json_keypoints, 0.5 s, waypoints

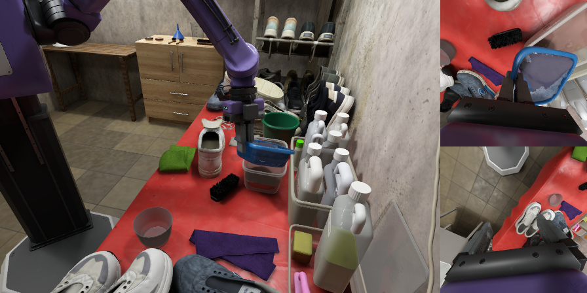R 424 10 447, 0 0 -100, 0 100 0, 94. L 480 558 161, 29 -8 -95, 13 99 -4, 10. Camera 908 212 510, -71 45 -54, 52 85 2
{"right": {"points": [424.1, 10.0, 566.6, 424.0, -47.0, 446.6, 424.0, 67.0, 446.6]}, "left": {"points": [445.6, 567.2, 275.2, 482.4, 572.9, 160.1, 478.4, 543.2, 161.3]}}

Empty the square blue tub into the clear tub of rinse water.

{"right": {"points": [423.8, 9.7, 566.8, 423.7, -47.3, 446.8, 423.7, 66.7, 446.8]}, "left": {"points": [428.4, 589.4, 278.9, 476.6, 574.3, 169.6, 473.6, 554.8, 172.9]}}
